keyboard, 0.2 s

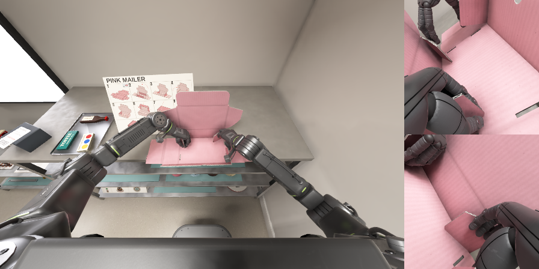R 105 540 379, -1 96 28, -46 -25 85, 65, tips 12 0 104, 18 78 105, 3 77 105, -10 79 102, -23 79 90. L -90 578 383, 2 99 -11, -99 0 -15, 0, tips 12 -32 103, 17 -43 104, 4 -41 103, -10 -42 101, -23 -44 91. Base. Head 0 52. Camera 1452, 0 78 62, 100 0 0

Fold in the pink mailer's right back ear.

R> a4 r1 w2 e2 j1
